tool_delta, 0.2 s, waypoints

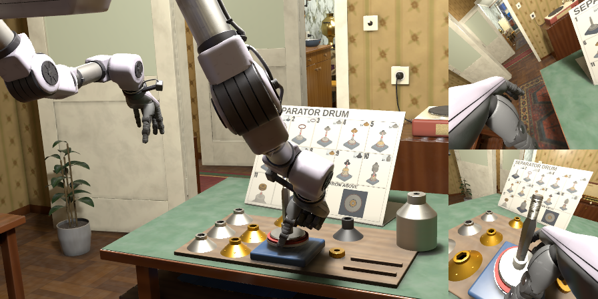R 115 518 1374, -37 92 17, 44 1 90, 61, tips 15 -6 124, 25 95 126, 5 45 63, -12 43 56, -28 40 51. L -223 351 1776, 0 100 0, -21 0 -98, 96, tips 15 12 123, 26 -105 124, 5 -106 125, -16 -106 122, -40 -102 103. Base. Camera 575, -1 22 97, 100 6 0

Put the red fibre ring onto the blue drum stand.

R501499499500500500502t500499500i500501500m500500501r500499500l500499501 L499500501 B500500500
